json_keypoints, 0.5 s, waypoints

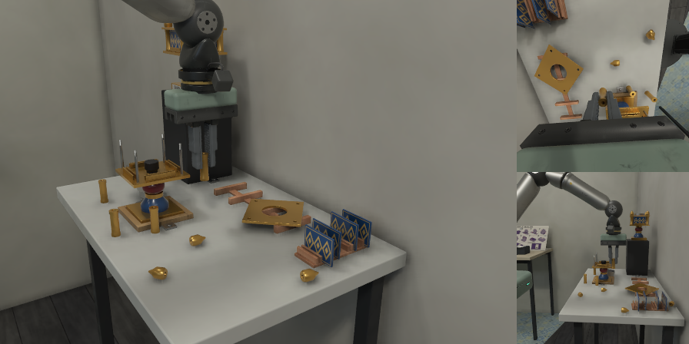R 573 64 130, 1 0 -100, -100 2 -1, 14. Base. Camera 230 -583 357, 55 77 -32, 82 -57 1
{"arm": {"points": [572.1, 64.0, 250.1, 589.6, 63.6, 130.2, 555.9, 64.5, 130.0]}, "base": [0.0, 0.0, 0.000]}

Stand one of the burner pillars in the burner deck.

{"arm": {"points": [563.1, 126.4, 309.5, 573.3, 128.9, 189.5, 553.7, 124.1, 189.5]}, "base": [-0.2, 0.0, 0.000]}
